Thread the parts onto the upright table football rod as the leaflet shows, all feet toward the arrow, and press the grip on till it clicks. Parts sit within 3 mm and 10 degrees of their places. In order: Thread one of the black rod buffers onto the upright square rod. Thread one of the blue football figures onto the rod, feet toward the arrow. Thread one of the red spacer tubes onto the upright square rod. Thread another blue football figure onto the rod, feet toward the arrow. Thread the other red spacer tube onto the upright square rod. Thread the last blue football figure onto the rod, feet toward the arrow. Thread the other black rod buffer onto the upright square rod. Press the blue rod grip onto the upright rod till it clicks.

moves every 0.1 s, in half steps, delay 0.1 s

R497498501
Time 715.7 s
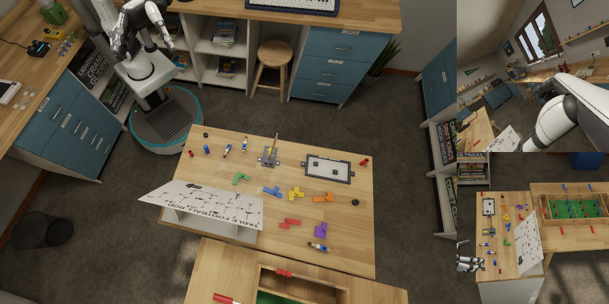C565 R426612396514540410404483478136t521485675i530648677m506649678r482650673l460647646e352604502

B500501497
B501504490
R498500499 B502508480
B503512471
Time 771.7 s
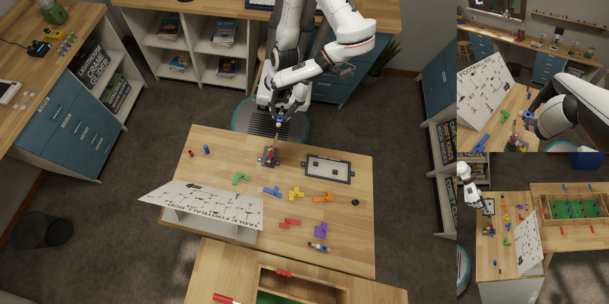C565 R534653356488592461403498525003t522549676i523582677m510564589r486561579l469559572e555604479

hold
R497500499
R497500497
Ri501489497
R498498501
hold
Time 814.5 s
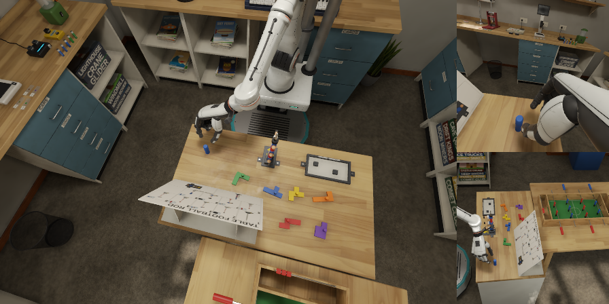C565 R461712366479591464412498547023t521536677i521598678m509562605r486557594l469555585e550605455

R492550484
R493548485
R494544487t500503500i500497500
R495534489t500506500i500495500
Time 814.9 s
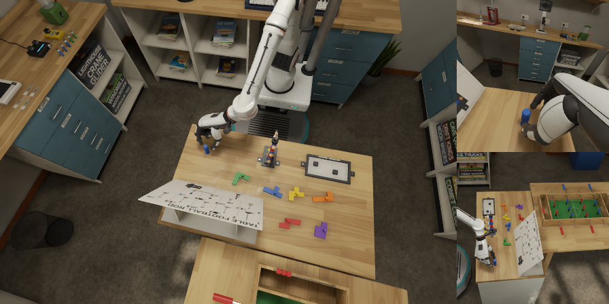C565 R459723363479591464412498547023t521536677i521598678m509562605r486557594l469555585e545607446

R496524491i500495500
R498512496t500505500i500494500
R499506498t500505500i500494500
Ri500494500
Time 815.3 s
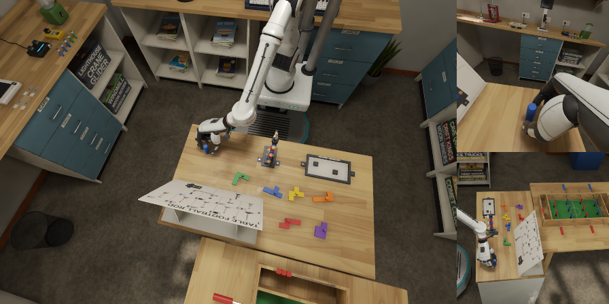C565 R458728361479591463412498547012t522543677i522591678m509562605r486557594l469555585e543608443

Rt499505500i500494500
Rt500505500i501494500
Rt500501500i500498500
R501496502t501506498i501493498m500500499r500500499l501500499
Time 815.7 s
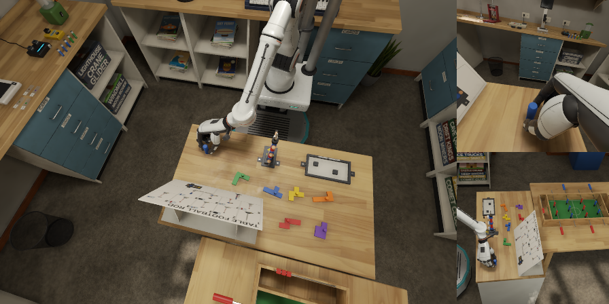C565 R458728361478591463412498547007t521546677i522587679m509562605r486557594l469555585e543608443

R513478500500498500500t501511496i502488496m500500495r500500496l501501496
R530458499501496502500t501516495i502485495
R551440501499494503500m500500495r500500496l501501496
R564432501498492501500t501516495i502485495m500500496r500500496l501501496
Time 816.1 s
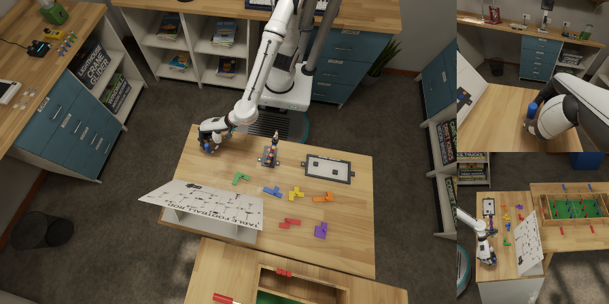C565 R462722360478590463411497546005t522547676i522585678m509562601r486557590l470556581e548606450

R572426499498492501500m500500496r500500496
R574424499500492500500t502515496m500500496r500501496l500501497
R576424498502492499500m500500496r500501496l500501497
R574426499502492499500m500500496r500501496l500501497
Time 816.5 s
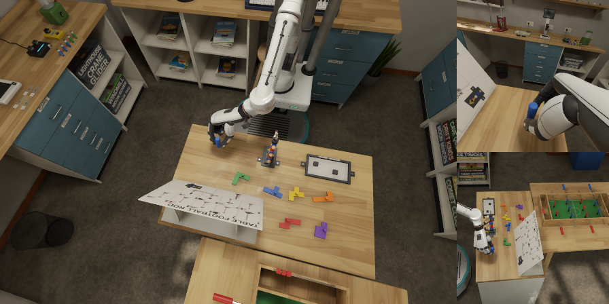C565 R478706360479590461409496541005t522547676i522585678m509563596r486557585l470557577e556604464

R575426496501490497500m500500496r500501496l500501497
R575424496501490497500m500500496l500501497
R573424495503492496500m500501496r499502498l500501498
R574424494503490496500
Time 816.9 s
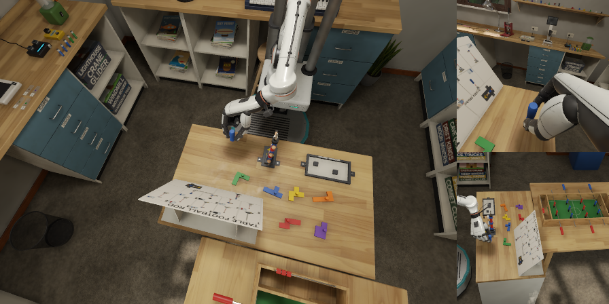C565 R495689359481590461407496535006t522547676i522585678m509563591r486558581l469559573e558604475

R572426493502488495500
R572424493502488495500r500502499
R574422492501488497500
R572424493501486497500
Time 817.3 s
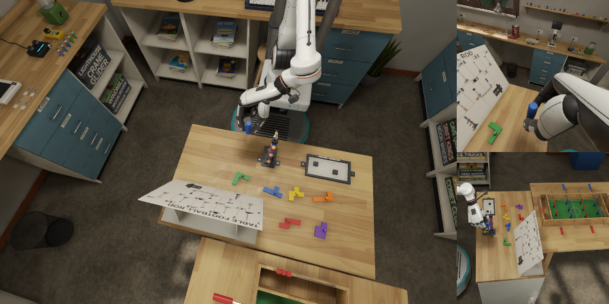C565 R511673358485591461404497528006t522547676i522585678m509564589r486560580l469559572e557605482

R572426493500484496500
R572426493500484496500
R562438491499488498500
R549456486498490501500
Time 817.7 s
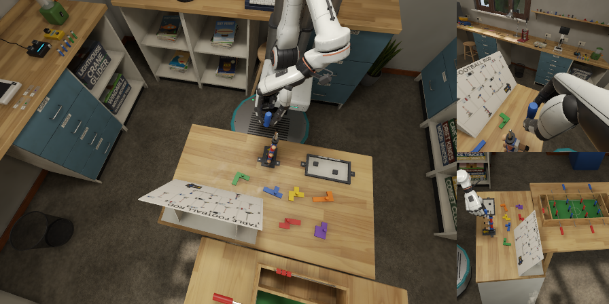C565 R527656356490591459402498518006t522547676i522585678m509564589r486561580l469559572e555605484

R528478489
R507492497
hold
R498498501499498498500
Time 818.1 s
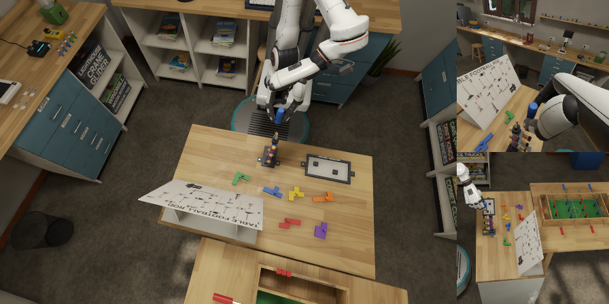C565 R533652355491591459401497515006t522547676i522585678m509564589r486561580l469559572e555605483

hold
hold
R502504481
R505508464
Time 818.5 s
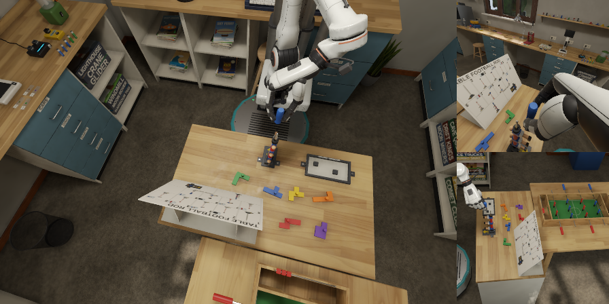C565 R533652353492590458401498514006t522547676i522585678m509564589r486561580l469559572e555605482

R507512457
R505510463
R499514478
R491520495
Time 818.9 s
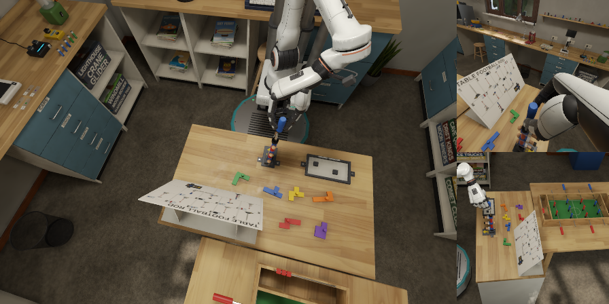C565 R534655345492591459401497514006t522547676i522585678m509564589r486561580l469559572e556604474

R486520504
R488520503
R495518503
R501516502
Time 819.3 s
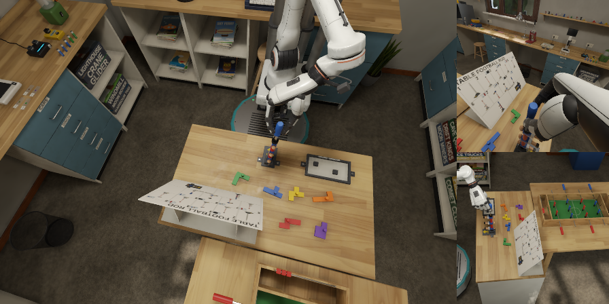C565 R532659346492590458401498514006t523547677i522585678m509564589r486561580l469559572e556604475

R501512502
hold
R498498501
hold
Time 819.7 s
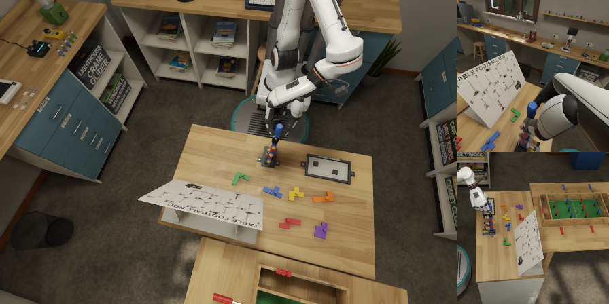C565 R532662346492590458401498514006t522547677i522585678m509564589r486561580l469559572e556604475

R498500501t501519494i503483494
R498510501t502528490i505474490
R498522501t502530489i505472489
R496526502
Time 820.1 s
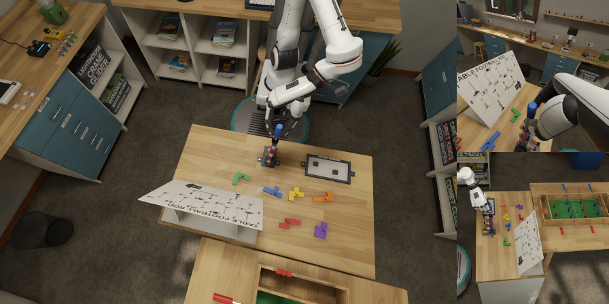C565 R532664346492590458401498514005t522548676i524584678m509564589r486561580l469559572e556604475

R496522502
R496518502
R496520502
R498526501
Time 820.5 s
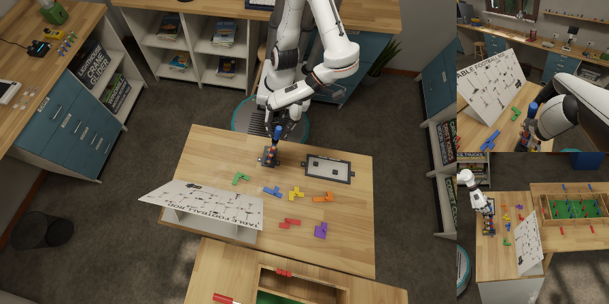C565 R532666346492590457401498514005t522548676i523584678m509564589r486561580l469559572e556604475

R498532501
hold
hold
hold
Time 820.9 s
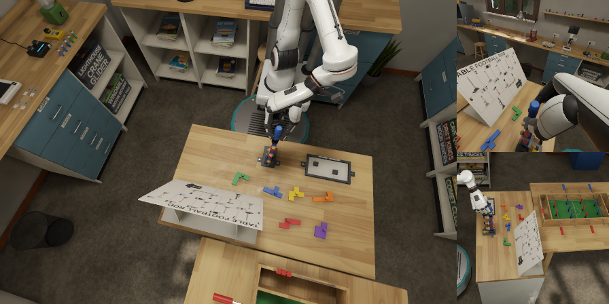C565 R532668345492590457401497514003t525549676i523582677m509564589r486561580l469559572e556604475

R498510505
R498502505
R498496505
R498490505
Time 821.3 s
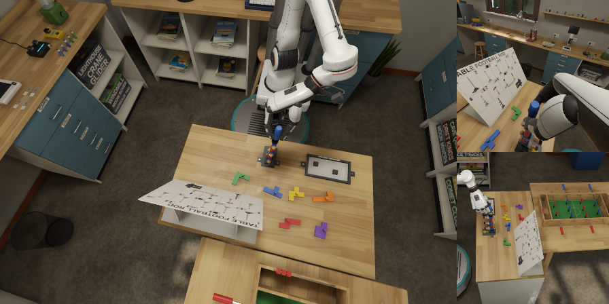C565 R532668345492590458401497514003t524549676i523582677m509564589r486561580l469559572e556604474

R499490507
R499490507
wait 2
R499494507t500515496i502487496
R499496507t501500500i500499500
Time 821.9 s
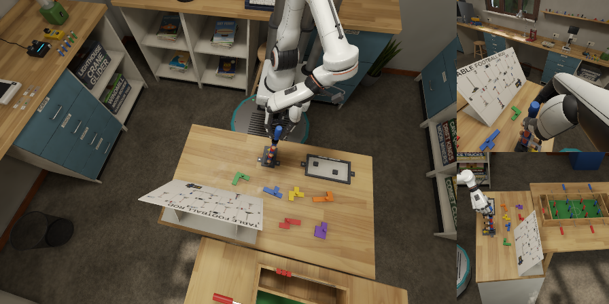C565 R532668345492591458401497514003t524549676i523582677m509564589r486561580l469559572e556604474

R499498507t500499500i500501500
R498500505t500499500i500501500
Rt499499499i500502499
R499498507t499498499i500502499
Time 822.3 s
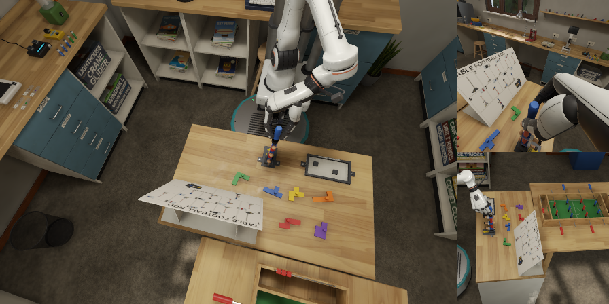C565 R532668345492590458401497514007t525546677i523584678m509564589r486561580l469559572e556604475

R502492519t498492500i499510500m500498504r500499502l501498504
R504484533t496485500i498518500m500496506r500497509l500498504
R504478547t496481500i498520501m500500508r500499507l501497508
R506474555t498482500i499518500m500500509r500499504l500499505
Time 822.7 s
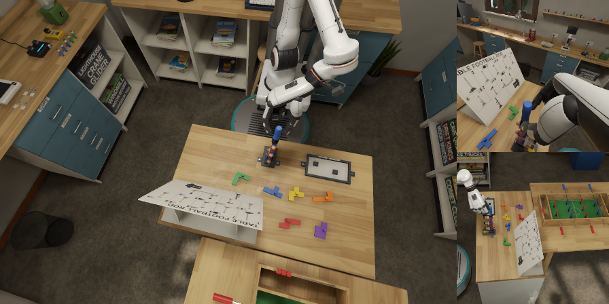C565 R533665352492590458401498514029t522531676i521602677m509561595r486558587l469557577e555605481

R509466571t500490500m500501509r500500503l500500504
R511462585i500505500m499500507l501500502
R511464581r500500503l501500502
R507472563r500500503l501500502
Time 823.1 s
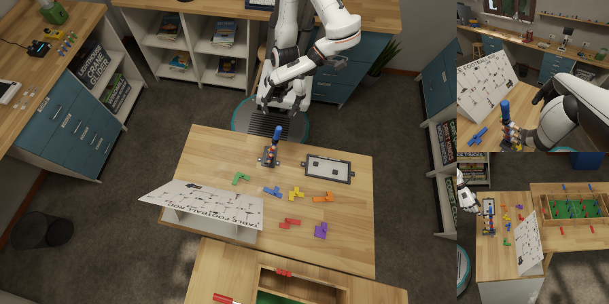C565 R535657369492590457401497514045t522521676i521612678m509562605r486558590l470556582e550609497

R505484535m500500501r500500503l500500502
R501494511
Rr500499502l500499501
Rl501499501
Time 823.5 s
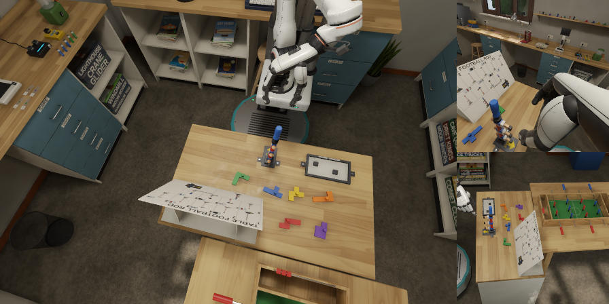C565 R536655373492590458401498514045t522521676i521612678m509562605r486558593l469556584e549610500

hold
hold
hold
hold
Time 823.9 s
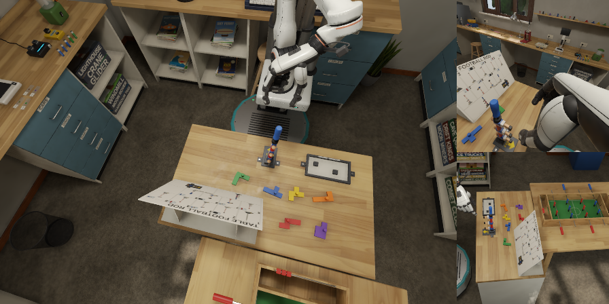C565 R536655373492590458401498514045t522521676i521612678m509562605r486557594l470555585e549610500

hold
hold
hold
hold
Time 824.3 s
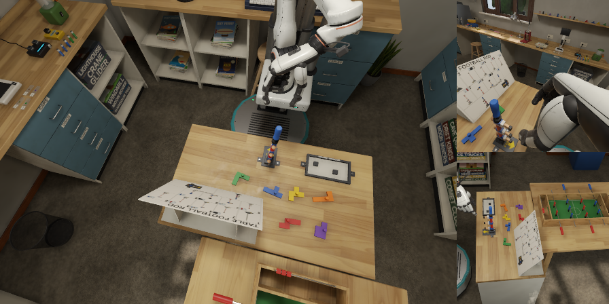C565 R536655373492590458401498514045t522521676i521612678m509562605r486557594l470555585e549610500

done
